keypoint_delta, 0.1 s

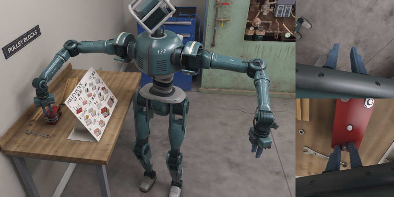R -641 954 1296, 0 100 0, 94 1 35, 19. L 484 941 911, 0 100 0, 21 0 -98, 26. Base. Camera 1042, -2 56 83, 100 4 0

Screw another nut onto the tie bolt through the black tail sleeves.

R500500501508501486492501512 L500500500 B500500500
